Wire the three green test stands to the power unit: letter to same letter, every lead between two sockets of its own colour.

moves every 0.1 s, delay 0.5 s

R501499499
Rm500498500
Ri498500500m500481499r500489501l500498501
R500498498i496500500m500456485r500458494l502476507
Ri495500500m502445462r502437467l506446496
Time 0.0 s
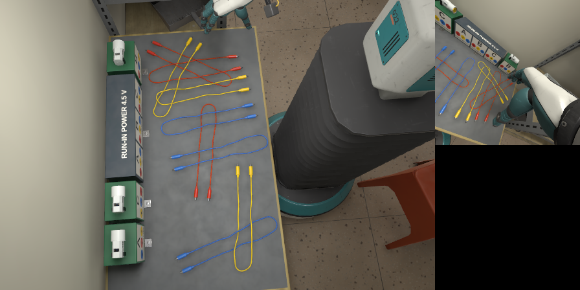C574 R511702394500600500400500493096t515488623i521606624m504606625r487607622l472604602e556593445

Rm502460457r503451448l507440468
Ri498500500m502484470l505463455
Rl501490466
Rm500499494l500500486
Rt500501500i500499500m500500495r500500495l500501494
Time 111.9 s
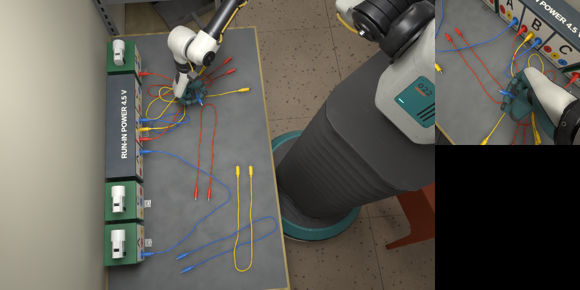C574 R488754364557581484419550468000t518535606i519556608m507545563r490543556l478542551e541668422

R484498510502521501500
R486499510502520502500
R487499509502520503500
R487499509501521503500
R486498510501521503500
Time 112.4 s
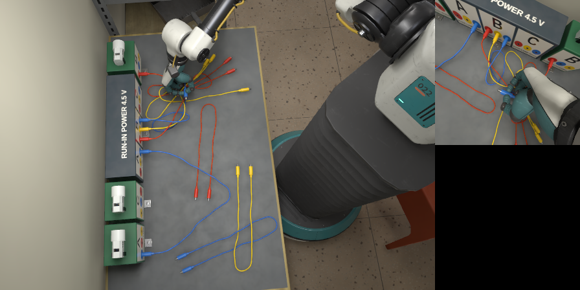C574 R478754370548582470414551501000t518535606i519556608m507545563r490543556l478542551e541668422

R487499512501521503500
R487499513501521502500
R488499513501521502500
R488498513501521502500
R488498514501521503500
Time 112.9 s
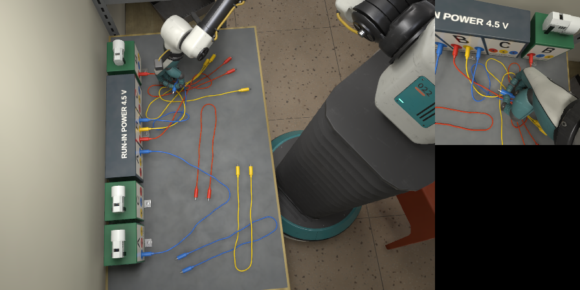C574 R469754374532585457418547533000t518535606i519556608m507545563r490543556l478542551e542668422

R489498515501520503500
R489499517502521503500
R489499517502521503500
R490499516501521503500
R490500516501520503500
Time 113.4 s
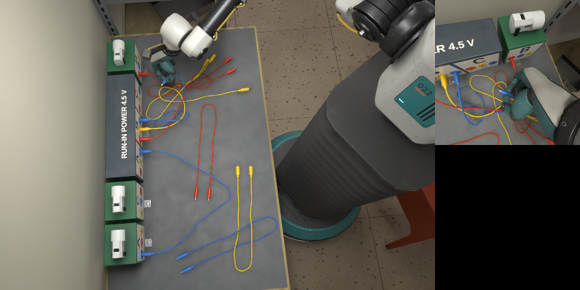C574 R462754381512586451434544561000t518535606i519556608m507545563r490543556l478542551e543671422

R491502515502520502500
R492504514502521502500
R492505513502521503500
R492505512503520503500
R492507511503517503500
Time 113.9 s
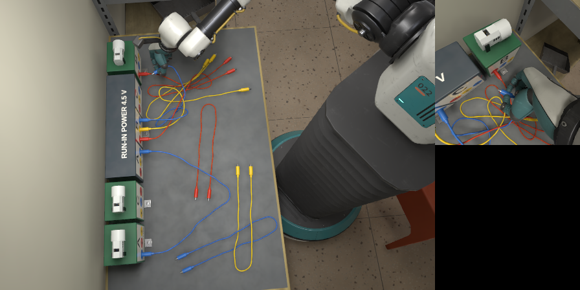C574 R455755390490587452458540581000t518535606i519556608m507545563r490543556l478542551e544677420

R490513508502514502500
R490518505501509501500
R492517501t502513493
R495511500501501501500t502512494
R498505499
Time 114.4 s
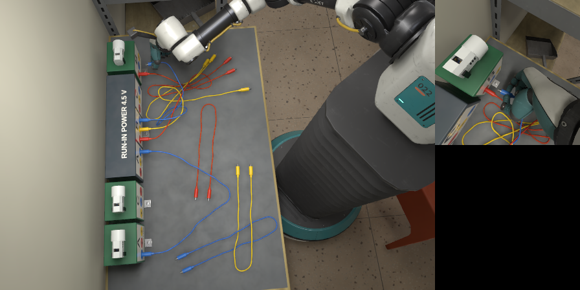C574 R450758398471588462487536593000t518535606i519556608m507545563r490543556l478542551e545689412

hold
hold
hold
hold
hold
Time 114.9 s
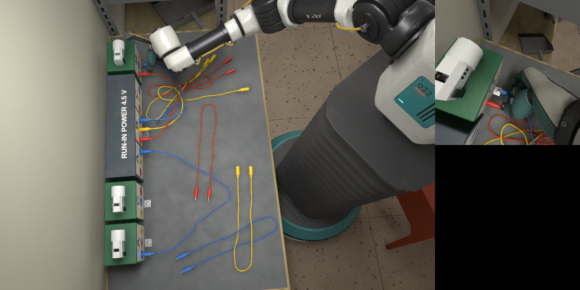C574 R445766400466588467496534594000t519535606i519556608m507545563r490543556l478542551e543697401

R501497500
hold
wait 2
R499498500500496498500
R496499500500492497500
R494499500500493498500
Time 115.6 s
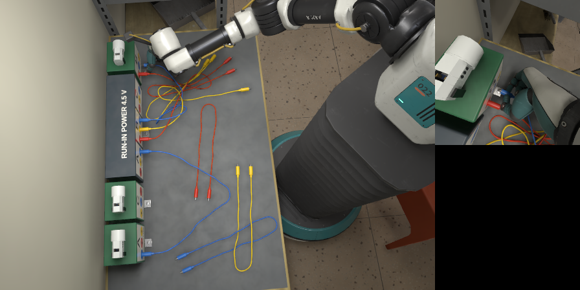C574 R445766400465588467496534594000t519535606i519556608m507545563r490543556l478542551e543697401

R495499499
R496498498
R496497498
R496497498
R496496498t502514492i503487491
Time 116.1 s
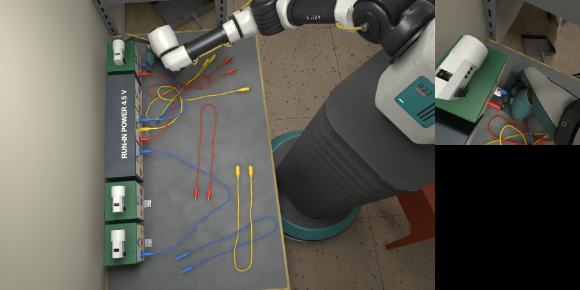C574 R444766400470589464490534593000t519535606i519556608m507545563r490543556l478542551e541697400

R497497497500500500500t503517490i503485489
R497497498t503519488i504483487
Rt504522486i505480485
R498497498t504524484i505478483
Rt505525483i506478482
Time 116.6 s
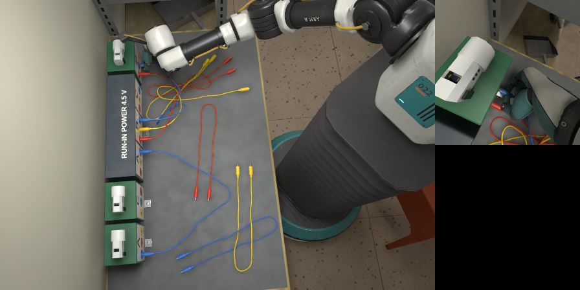C574 R442766400471589464490534593000t518535606i519556608m507545563r490543556l478542551e540697397

R497497497
R495496496
R493495495
R491494494500499500500
R490494494
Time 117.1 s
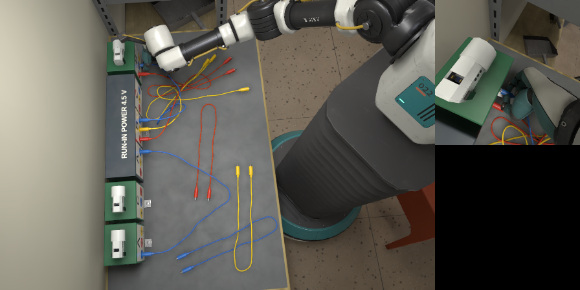C574 R442766400471589465490534593000t518536606i519556608m507545563r490543556l478542551e539697397

R489494493
R489494493
R489493492t503523483i506477481
R488493492
R488493491
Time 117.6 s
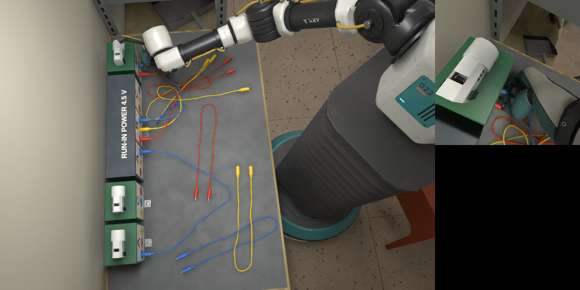C574 R441766399472589464491534593000t518537606i518556608m507545563r490543556l478542551e538698394

R493494494
R500496499
R504497500
R503497500
hold
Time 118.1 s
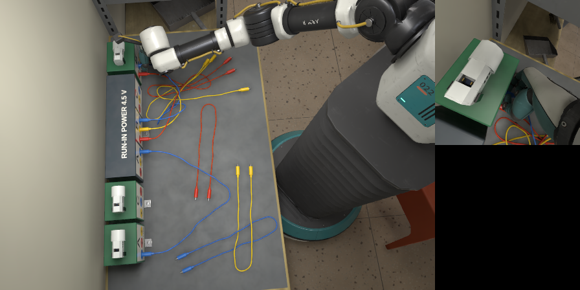C574 R440766399472589465491534594000t516538605i518557608m507545563r490543556l478542551e536698392

hold
R502497498t502512493i503486492
Rt500500499i500499500
R503497499t500498500i500502500
R504497499t500496501i500504500
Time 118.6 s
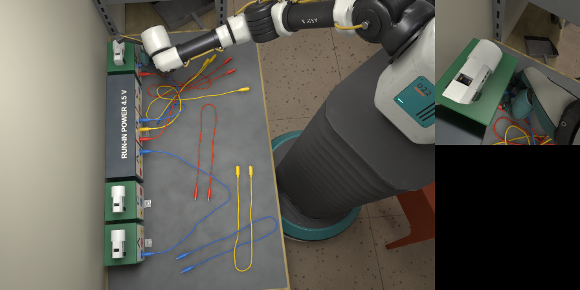C574 R440766399472589464490534593000t517537605i518557608m507545563r490543556l478542551e538697395

R504497500t500493501i499506499m500499503r500499502l500499501
R505494501i499505499m500499506r500497503l501497503
R509489503t500498500m500500506r500498506l500499504
R514483505i500500499m499500506r500499504l501499503
R519481504499496499500i500499500m499500506l500501504
R522482501498492498500r500500502l501499504
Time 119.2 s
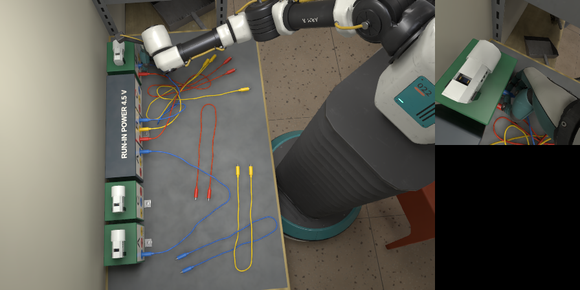C574 R441765399471589464490534593004t517534606i518561609m507545563r490543556l478542551e539697396

R520486495497486497500l501499504
R515489491497482496500r500500502
R511491489497479495500r500500502l500500501
R510491489497479495500r500500502
R510493488497479495500r500500502
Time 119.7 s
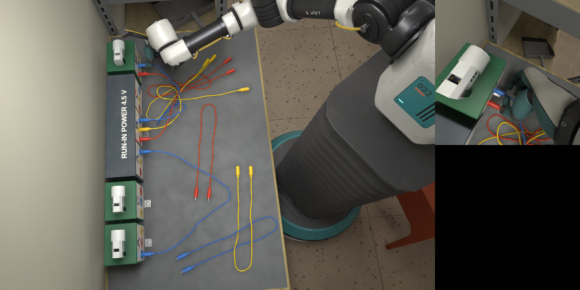C574 R447759401473589463487535593008t517531606i518564608m506543573r490541562l478540556e543688411

R510494487497480495500
R511496487497480494500
R511496486497480494500
R512497485497479495500
R512497486497480495500
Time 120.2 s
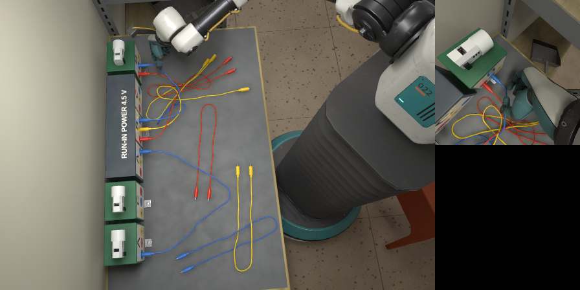C574 R454755396493588453462541583008t517531606i518564608m506543574r490540565l479539559e542673420

R513496487497480495500
R513495487497480495500
R514496487498479496500
R514496487498479496500
R515497489498479497500
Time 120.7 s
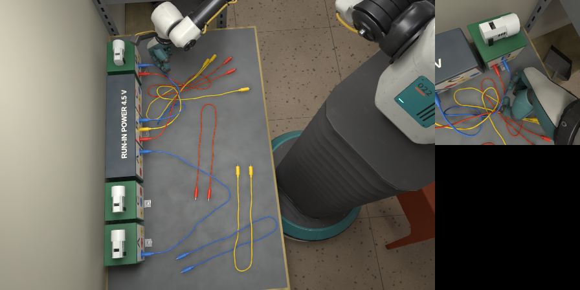C574 R460754390516585450442549565008t517531606i518564608m506543574r490540566l479539560e541670421

R515498491498479497500
R515499493498479498500
R515499493498479498500
R516499493498479498500
R517500493498479498500
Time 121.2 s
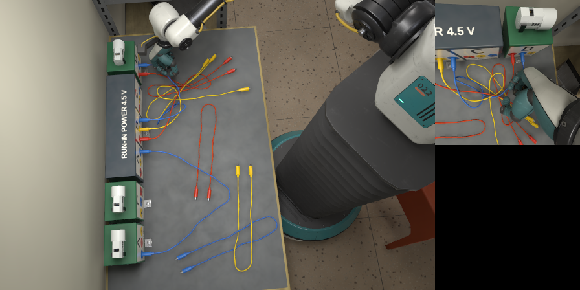C574 R467753383541580457426557536008t517531606i518564608m506543574r490540566l479539560e539670420

R519500493497480499500
R521500493497480499500
R521499493497479499500
R521499493497479498500
R519499494496479498500
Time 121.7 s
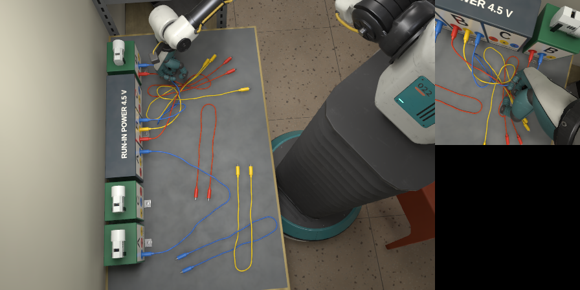C574 R475753380557577473421561505008t517531606i518564608m506543574r490540566l479539560e539671419

R518500495496480499500
R518501495496479500500
R520502495496480501500
R523506495495480501500
R527511496493480502500
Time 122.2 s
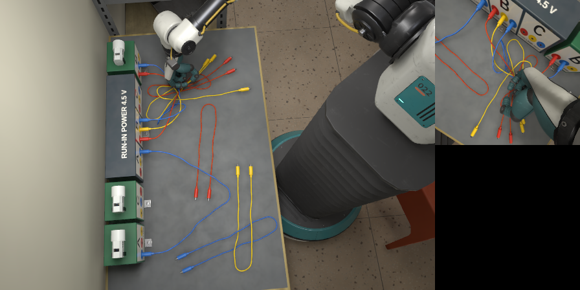C574 R485754378566575491426562474008t517531606i518564608m506543574r490540566l479539560e540670420

R528514496492481503500
R527514497492481504500
R522511498491481504500
R518508501490482503500
R515505502490483502500
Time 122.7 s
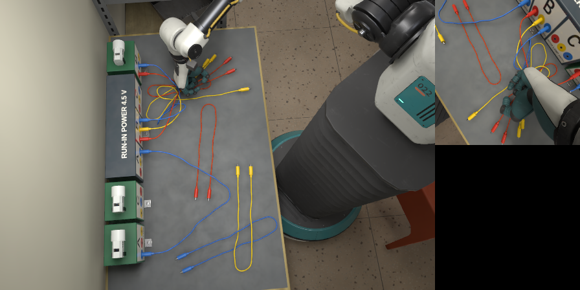C574 R494756376566575507438559448008t517531606i518564608m506543574r490540566l479539560e541669421

R514505503490482502500
R515504503488482502500
R517503503487483501500
R517501504487483500500
R518501504488483500500
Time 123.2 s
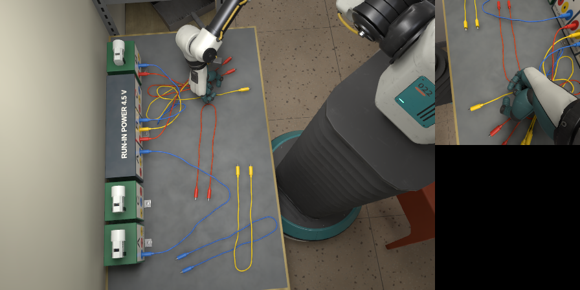C574 R506763376556581516459544420008t517531606i518564608m506543574r490540566l479539560e543668424

R517500504488483500500
R516499504487484500500
R514498503487485500500
R512498503489487500500
R509498502492489499500
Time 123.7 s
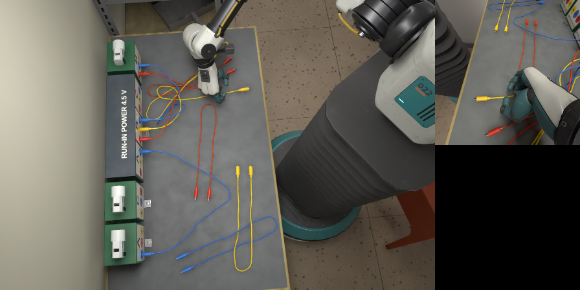C574 R513765378550586514485525404008t517531606i518564608m506543574r490540566l479539560e544667424

R507498501494492499500
R505498500496495499500
hold
hold
R500499499
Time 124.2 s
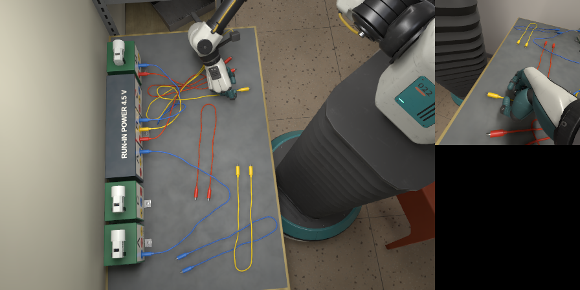C574 R520766379546588509508506401008t517531606i518564608m506543574r490540566l479539560e545669424

hold
hold
R506503500
R511507500
R515512501
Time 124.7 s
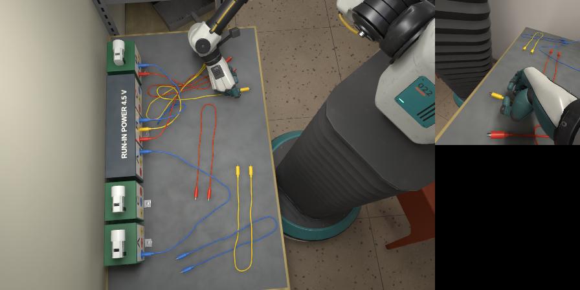C574 R522766380546588507516500401008t517531606i518564608m506543574r490540566l479539560e546671424

R514514501
R511515501
R506513500500499501500
R503510499
R501507499
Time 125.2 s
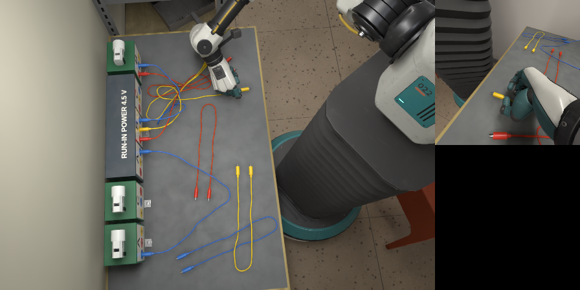C574 R524768380547588507516500401008t517531606i518564608m506543574r490540566l479539560e549673424

hold
R500501499501500500500
hold
hold
Rt500504501i500496501
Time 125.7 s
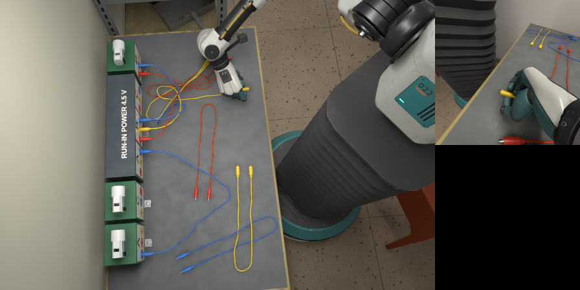C574 R528775381546589507517500401008t517531606i518564608m506543574r490540566l479539560e553680423

hold
Ri501495500
Rt499503500i500495500
Ri500495500
R501500500t499498500i499500500
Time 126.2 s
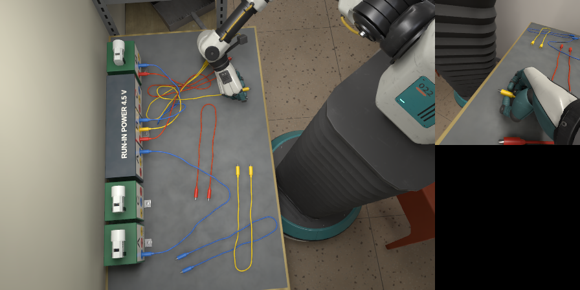C574 R528776381546588508517500401008t518531606i518564607m506543574r490540566l479539560e554681423

Rt500507495i502492495m500500499r500500499l500500499
Rt502517489i504484489m500500497r500500497l501500497
R500498500t503523485i505478485
R500490499i505479486m500500497r500500497l501501497
R500481499500501500500m500500497r499500497l501500497
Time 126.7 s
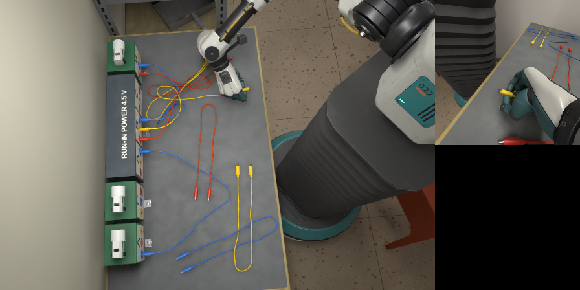C574 R528775381546588508517500401001t518535606i518558608m506543574r490540566l479539560e554681423

R496474498502503500500t502519488i504482488m500500497l500500498
R492474496505506500500t501514492i503486491m500500497r500500497l500500498
R486482494508511500500t501510494i502489493m500500497l500500498
R482492492511514499500m500500497r500501497l500501498
R480497492512516499500i502489494m500500497l500501498
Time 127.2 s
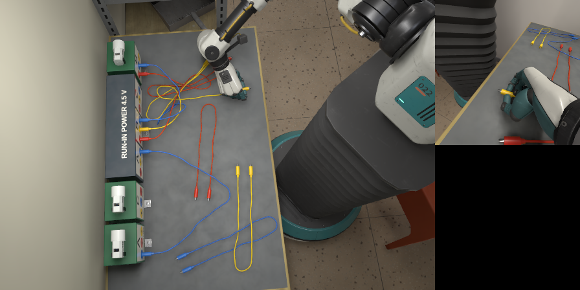C574 R528775381546588508517500401000t518536605i519557607m506543570r491540563l479539556e553680424

R479498492512517499500
R479497493513517500500m500501498r500501498l500501499
R480496493513516500500
R481494493513516500500
R481493493513516500500r499502499l500501499
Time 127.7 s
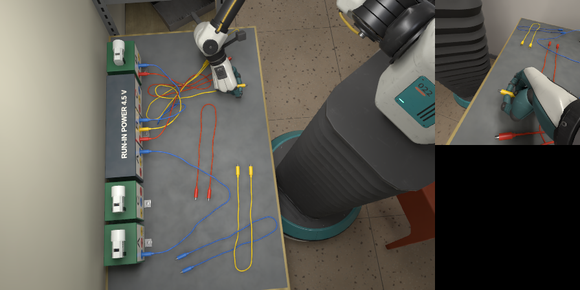C574 R522766379548587511501512401000t518536606i519557607m506544565r490541558l479540553e544665425

R480491493513516500500
R479488494513516499500
R476484494512517499500
R474481495511518500500
R473481497510519500500
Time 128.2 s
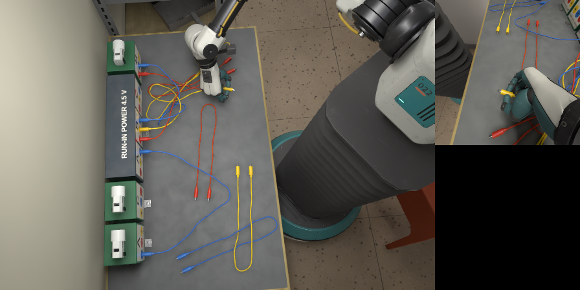C574 R513765377553584515476531408000t518536606i519557607m506545563r490542556l478541551e544666424

R474483500509519500500
R476488504507520500500
R479493508506520501500
R479497511505520501500
R479497512504519501500
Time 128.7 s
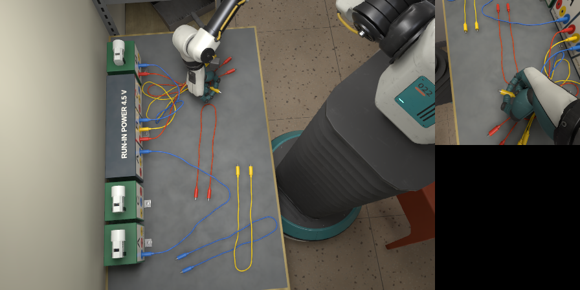C574 R500758374559579516450551429000t518536606i519557607m506545563r490543555l478542550e541667422

R479498513504520501500
R479498514504520502500
R479498514503520502500
R478497515503520503500
R480498515502521502500
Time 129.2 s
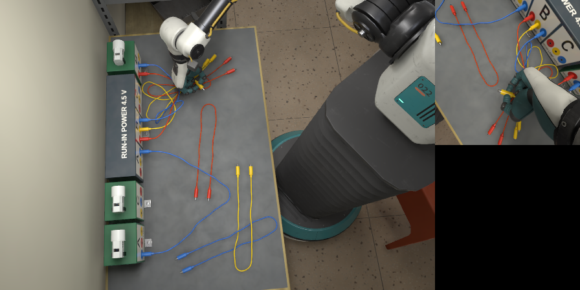C574 R488754377562578503430557456000t518536606i519557607m506545563r490543555l478542550e539667421

R481498515502520502500
R482498514502520502500
R482498514502521503500
R484498513501521503500
R485498514501520503500
